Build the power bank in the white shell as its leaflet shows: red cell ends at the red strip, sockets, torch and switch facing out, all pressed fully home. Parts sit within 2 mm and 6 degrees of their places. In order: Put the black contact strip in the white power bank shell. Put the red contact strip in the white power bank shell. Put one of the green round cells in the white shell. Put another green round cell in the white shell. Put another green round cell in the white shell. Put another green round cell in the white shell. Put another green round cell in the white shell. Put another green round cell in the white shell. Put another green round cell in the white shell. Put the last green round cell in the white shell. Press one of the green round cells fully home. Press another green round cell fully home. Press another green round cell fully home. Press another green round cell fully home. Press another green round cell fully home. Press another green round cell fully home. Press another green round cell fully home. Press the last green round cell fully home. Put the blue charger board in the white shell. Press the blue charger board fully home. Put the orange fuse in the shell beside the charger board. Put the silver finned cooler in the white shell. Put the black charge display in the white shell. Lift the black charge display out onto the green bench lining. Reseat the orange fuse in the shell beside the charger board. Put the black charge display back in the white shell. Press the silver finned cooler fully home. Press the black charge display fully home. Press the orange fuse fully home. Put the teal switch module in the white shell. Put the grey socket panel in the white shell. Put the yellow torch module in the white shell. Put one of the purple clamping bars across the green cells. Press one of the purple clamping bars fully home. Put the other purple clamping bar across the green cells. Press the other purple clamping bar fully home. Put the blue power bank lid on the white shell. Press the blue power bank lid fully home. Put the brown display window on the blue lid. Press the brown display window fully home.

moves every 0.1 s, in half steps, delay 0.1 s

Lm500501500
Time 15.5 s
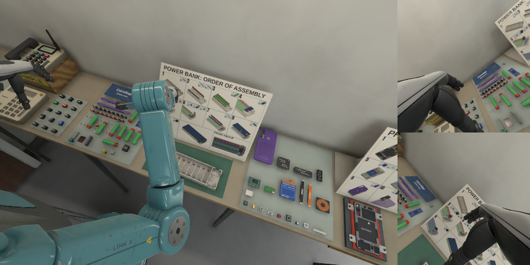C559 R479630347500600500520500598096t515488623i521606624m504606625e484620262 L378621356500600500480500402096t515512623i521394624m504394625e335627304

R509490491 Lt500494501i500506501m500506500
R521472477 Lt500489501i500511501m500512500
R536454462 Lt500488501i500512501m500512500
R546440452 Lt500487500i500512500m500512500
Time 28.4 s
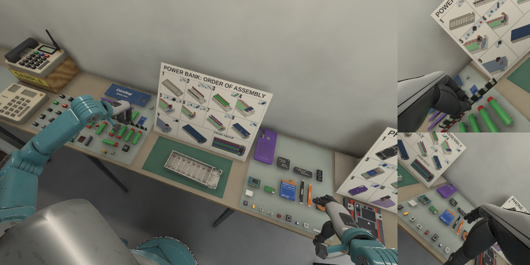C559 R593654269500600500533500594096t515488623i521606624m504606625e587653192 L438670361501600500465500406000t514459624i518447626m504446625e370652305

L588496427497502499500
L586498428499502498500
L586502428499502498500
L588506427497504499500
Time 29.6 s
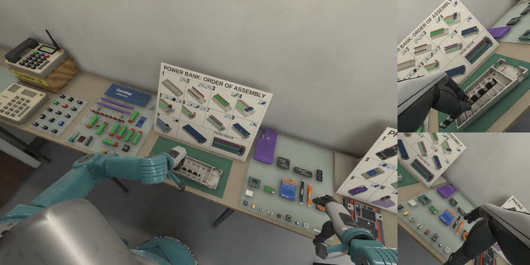C559 R594654270500600500533500594096t515488623i521606624m504606625e587653192 L491676316503600498461499408000t514459624i518447626m504446625e418664309

L518506483t503481493i501516493e515488506
L506502494e501488506
Le497494504
hold
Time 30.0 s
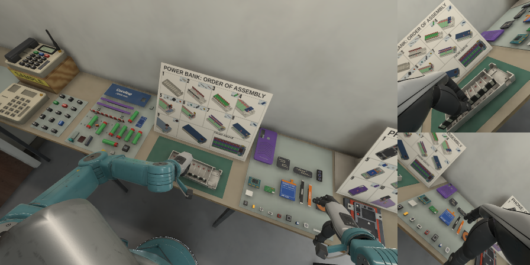C559 R593654270500600500533500594096t515488623i521606624m504606625e587653192 L494677314504600498461499408000t513460625i516448625m504447624e420662310

hold
hold
hold
L501508497501502493500
L503514496502502487500
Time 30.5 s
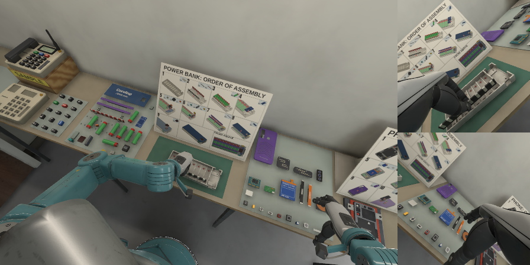C559 R594654269500600500533500594096t515488623i521606624m504606625e587653192 L494678314506600498461500408000t513460625i516448625m504447624e419663310

L499512498
L494506501
L496504500502500504500
L499506498504500507500
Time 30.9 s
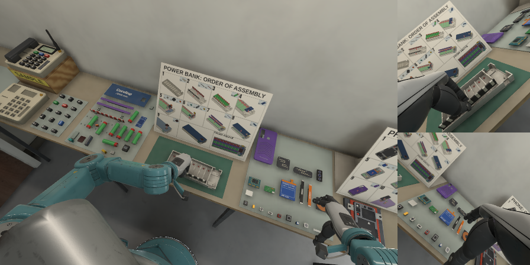C559 R593654270500600500533500594096t515488623i521606624m504606625e587653192 L494680314508600500460503408000t513460625i517448625m504447624e416664309

L503508496504500507500
L502510495t502485495i503513495m500504498
Lt501495499i501504499m500501500
Lt500501500i499500500m500499500
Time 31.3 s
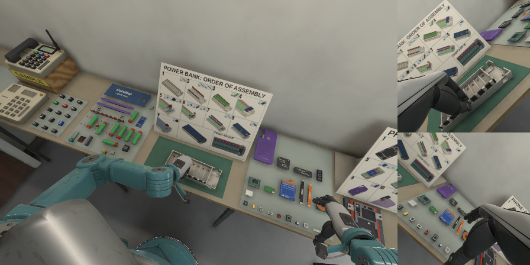C559 R593654270500600500533500594096t515488623i521606624m504606625e587653192 L494681313505600501460503408000t513461625i519447626m504446625e417665309

Lt500501500i498499500m500499500
Lt500502499i499498499m500498499
Li499498500m500497500
Lt501505499i500494499m500494500
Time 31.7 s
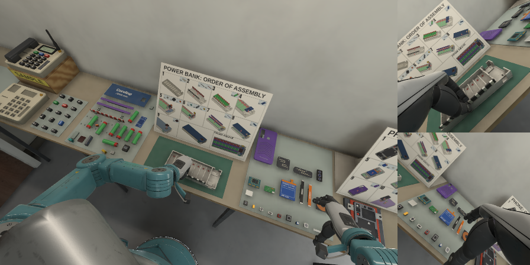C559 R593654270500600500533500594096t515488623i521606624m504606625e587653192 L494681313505600501460503408004t513463624i516444626m504444624e417665309

Lt501505500i502494500
Lt501504500m500497501
Lt501501500i503498500
Lt501500500
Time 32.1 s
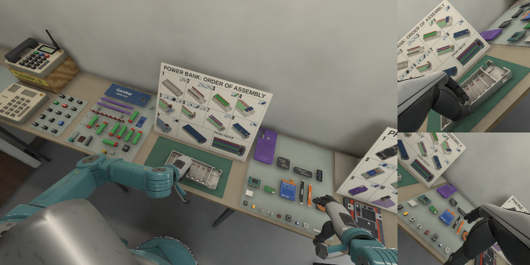C559 R593654270500600500533500594096t515488623i521606624m504606625e587653192 L494681313505600501460503408013t514467624i519439625m504439625e417665309

Li502500500
hold
hold
L496480502
L490462508t501497500i501502500m500502500
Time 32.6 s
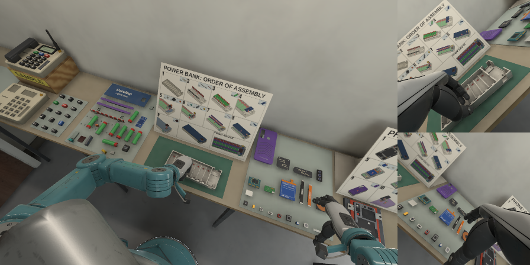C559 R593654270500600500533500594096t515488623i521606624m504606625e587653192 L494680313505600501460503408013t515467624i521439625m504440625e418664309

L473464522t501496499i500502499m500502499
L454474537t500498500i500502500m500502500
L432478555499498503500t500496499i500503499m500502499e428480519
L416480567t501491497i500506498m500503499
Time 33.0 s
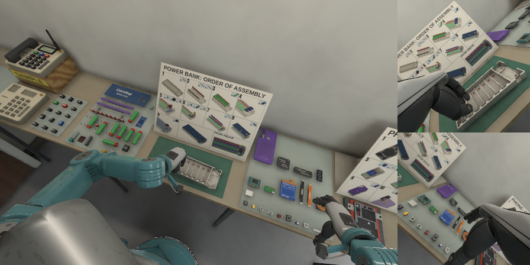C559 R593654270500600500533500594096t515488623i521606624m504606625e587653192 L484673321505600501461503408007t515464624i521442625m504442625e409660312

L408480573t500499500i500499500m500501500
L406482574498498501500t500497499i500501500m500501500
L405484577499498503500t500495498i500503499m500502499
L405488577501498502500t500504501i500499501m500498500
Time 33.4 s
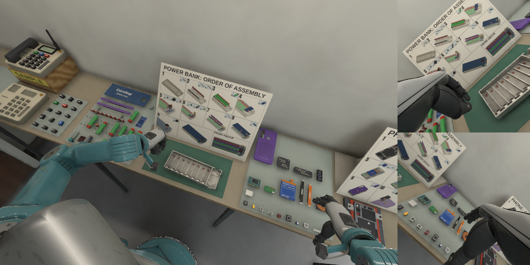C559 R594654270500600500533500594096t515488623i521606624m504606625e587653192 L461669339504600500462501408000t516458622i521445624m504444624e388656312

L404492575501496502500m500498501
L406496574
L406500574499498503500e424466473
L404504575i500499500
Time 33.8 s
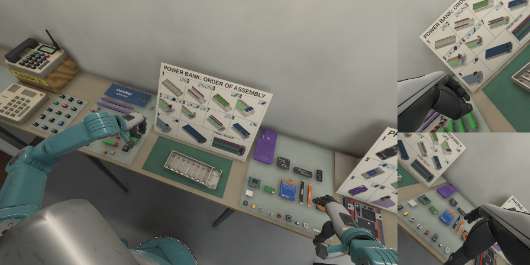C559 R593654270500600500533500594096t515488623i521606624m504606625e587653192 L444668353503600500463501407007t515464624i521442625m504442625e370649307

L405508577501498502500t500501501
L407512576501496502500
L406516574
L406518574501498502500
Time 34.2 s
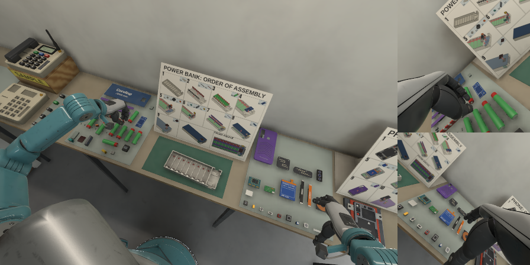C559 R594654270500600500533500594096t515488623i521606624m504606625e587653192 L423671369502600500465500406008t515465625i521442625m504442625e361644301

L406522574501498502500
L411522571501498502500
L427518558501498502500
L448514542501498502500
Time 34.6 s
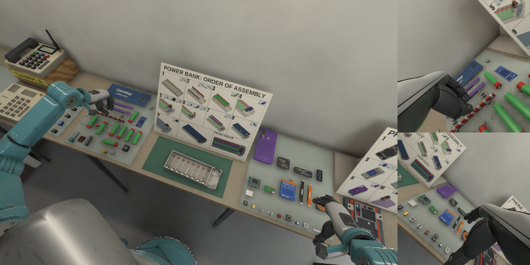C559 R593654270500600500533500594096t515488623i521606624m504606625e587653192 L405675383501600499466500406008t515465625i521442625m504442625e359643301

L473508522
L490502508
hold
hold
hold
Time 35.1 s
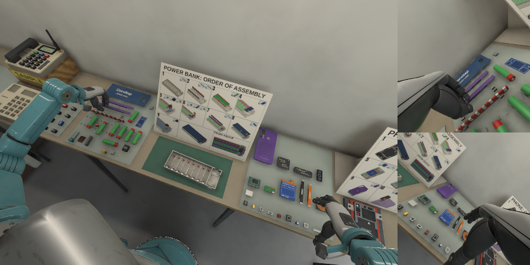C559 R593654270500600500533500594096t515488623i521606624m504606625e587653192 L401676386500600500466500406008t515465625i521442625m504442625e360643301

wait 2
L504510486
L507522476501498502500
L506532481
L504534491
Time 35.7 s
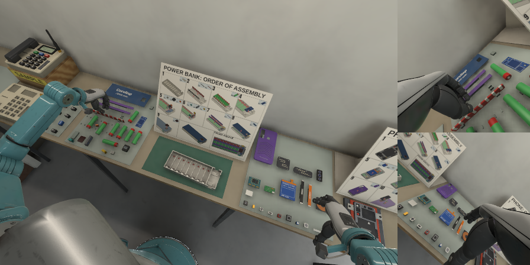C559 R593654269500600500533500594096t515488623i521606624m504606625e587653192 L402680383499600500467500406008t515465625i521442625m504442625e357644299

L503530496
L501522497
L500512500
hold
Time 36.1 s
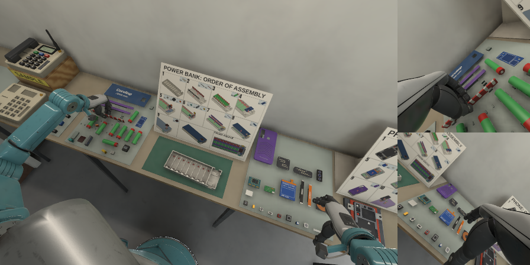C559 R593654269500600500533500594096t515488623i521606624m504606625e587653192 L402684382500600500467500406008t515465625i521442625m504442625e357645298

hold
Lt500496500i500502500m500503500
Lt500494500i500504500m500505500
Lt500494500i500504500m500505500
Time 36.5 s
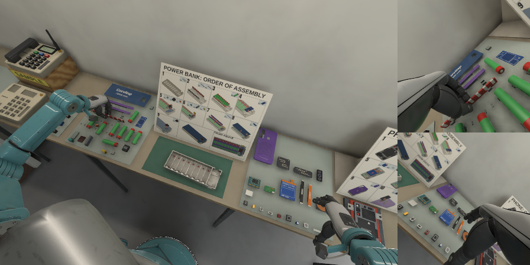C559 R593654269500600500533500594096t515488623i521606624m504606625e587653192 L402685382500600500467500406004t515462625i521443625m504444626e357645298

Lt500495500i500505500m500505500
Lt500499499i500505500m500500499
Lt500493498i500502499m500502499
Lt501485494i499506497m500504497
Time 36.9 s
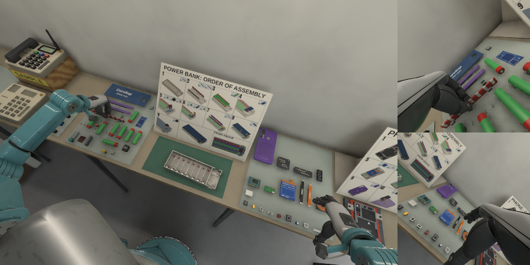C559 R593654269500600500533500594096t515488623i521606624m504606625e587653192 L402685382500600500467500406001t515462625i521447626m504446626e357645298

Lt502478492i499510495m500507497
Lt502478491i499511495m501508496
hold
Lt502480492i499511495
hold
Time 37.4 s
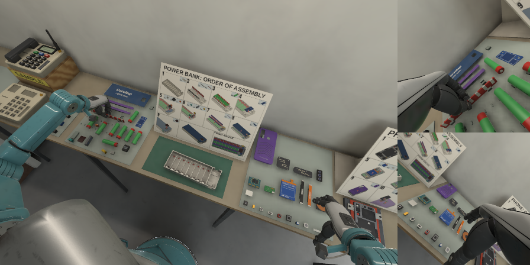C559 R593654269500600500533500594096t515488623i521606624m504606625e587653192 L402685382500600500467500406000t515459625i521446625m505446625e357645298

hold
L500478500
L504458498
L516456491
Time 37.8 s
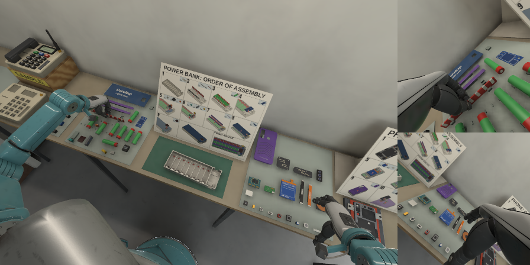C559 R593654270500600500533500594096t515488623i521606624m504606625e587653192 L403681382500600500467500406000t515459625i520446625m505446625e357644298

L532466483
L556474469500502500500
L579476457
L594478446499502498500
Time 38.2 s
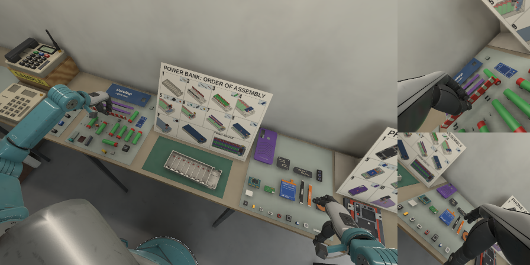C559 R593654270500600500533500594096t515488623i521606624m504606625e587653192 L411675377500600501466500406000t515459625i520446625m505446625e359644300

L601480442499502498500e530512522
L605482442
L605484442499502498500
L607488441
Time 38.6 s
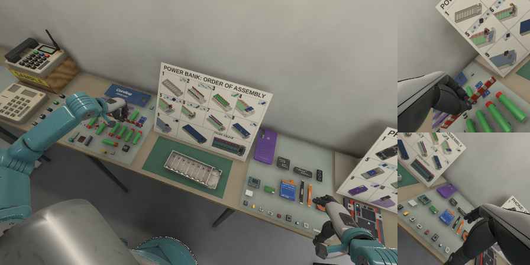C559 R593654269500600500533500594096t515488623i521606624m504606625e587653192 L433671365500600501465501406000t515459625i520446625m505446625e368648306

L605492442501502497500
L605496442
L604502441499504498500
L606506440
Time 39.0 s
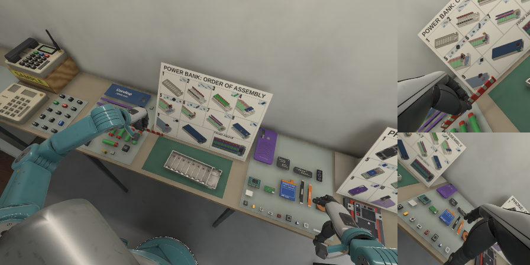C559 R593654270500600500533500594096t515488623i521606624m504606625e587653192 L456669353502600501464502407000t515459625i520446625m505446625e385653312

L605510442
L605514442501502497500e593514511
L604518441e591512505
L602520441
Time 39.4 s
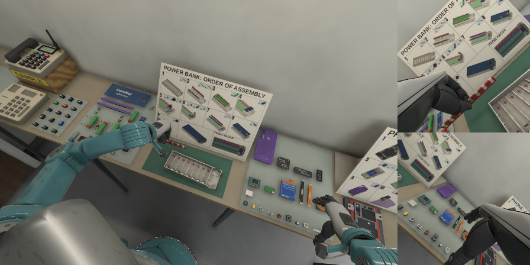C559 R593654270500600500533500594096t515488623i521606624m504606625e587653192 L479672340503600501463502407000t515459625i520446625m505446625e405657315

L600522445499502498500
L581520456
L557514466502502499500e548494496
L531506481e522484506
